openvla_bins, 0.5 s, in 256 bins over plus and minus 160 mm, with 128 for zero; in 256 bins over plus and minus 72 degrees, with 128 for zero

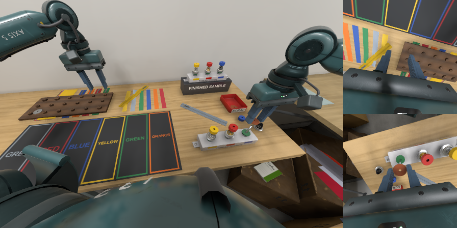R 274 15 372, 1 72 70, -99 11 -10, 33. L -290 -112 450, 1 70 71, -98 13 -12, 43. Base. Head 15 45. Camera 381, 0 -71 -71

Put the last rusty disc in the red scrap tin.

138 74 175 128 128 128 0 128 128 128 128 128 128 99 128 128 128 128 128
